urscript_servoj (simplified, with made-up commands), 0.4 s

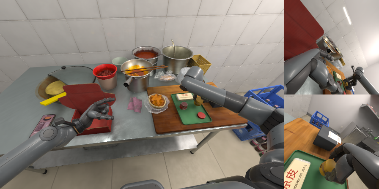R joints 36 66 -46 98 48 -111 138, 536 -447 105, 0 0 -100, -29 -96 0, 39, tips 16 19 123, 26 73 125, 6 74 124, -14 42 56. L joints -10 68 -16 137 124 -8 29, 444 88 227, 1 -100 1, -99 -1 12, 61, tips 17 8 123, 28 -97 125, 6 -44 75, -13 -40 67. Torso joints 672. Base. Head -8 46. Camera 132 -11 628, 69 -10 -72, -14 -99 0
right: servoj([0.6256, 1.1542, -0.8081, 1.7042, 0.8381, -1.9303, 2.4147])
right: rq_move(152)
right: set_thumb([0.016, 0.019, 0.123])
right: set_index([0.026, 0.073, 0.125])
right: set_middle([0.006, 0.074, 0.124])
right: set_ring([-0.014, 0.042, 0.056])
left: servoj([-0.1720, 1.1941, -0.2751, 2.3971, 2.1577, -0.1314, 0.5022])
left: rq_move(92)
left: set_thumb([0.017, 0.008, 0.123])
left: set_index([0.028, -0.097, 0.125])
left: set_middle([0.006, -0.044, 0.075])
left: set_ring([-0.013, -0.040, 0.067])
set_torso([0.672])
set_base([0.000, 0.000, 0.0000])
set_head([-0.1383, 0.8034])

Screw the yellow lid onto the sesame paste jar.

right: servoj([0.4874, 1.4860, -0.7933, 2.1000, 0.7228, -1.4650, 1.8521])
right: rq_move(192)
right: set_thumb([0.019, 0.042, 0.118])
right: set_index([0.025, 0.060, 0.122])
right: set_middle([0.006, 0.061, 0.121])
right: set_ring([-0.013, 0.042, 0.056])
left: servoj([-0.0256, 1.2163, -0.4525, 2.3730, 2.1414, -0.0343, 0.5085])
left: rq_move(122)
left: set_thumb([0.017, -0.003, 0.124])
left: set_index([0.027, -0.088, 0.126])
left: set_middle([0.006, -0.043, 0.075])
left: set_ring([-0.013, -0.040, 0.066])
set_base([0.000, 0.000, -0.0008])
